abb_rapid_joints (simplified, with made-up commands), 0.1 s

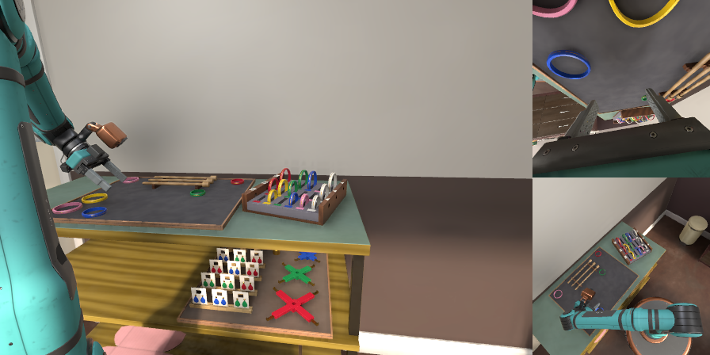R joints -21 0 117 -36 88 129, 556 46 81, -10 -66 -74, 99 -16 1, 83. Camera -341 -292 314, 95 -13 -27, -14 -99 -3
MoveAbsJ [-20.6,-0.5,117.2,-36.0,87.6,129.3], v10, fine, tool0;
g_MoveTo 83.0;

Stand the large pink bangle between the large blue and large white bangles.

MoveAbsJ [-29.3,3.1,116.0,-37.1,92.3,134.6], v400, fine, tool0;
